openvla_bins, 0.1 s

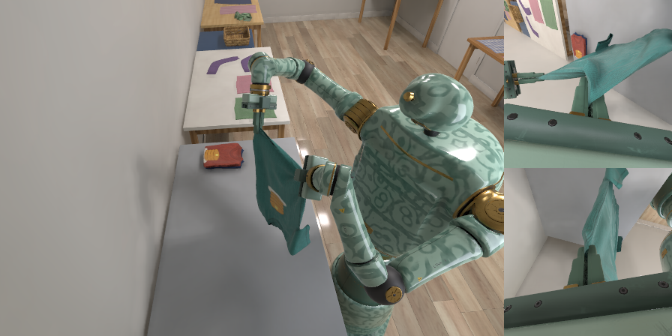R 20 -130 1017, -5 97 26, 88 -8 48, 3. L 137 24 861, -24 -2 97, -18 98 -3, 3. Base. Camera 1135, -4 -71 -70

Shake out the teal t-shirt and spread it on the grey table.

124 127 132 133 119 128 0 131 124 134 131 128 123 0 128 128 128
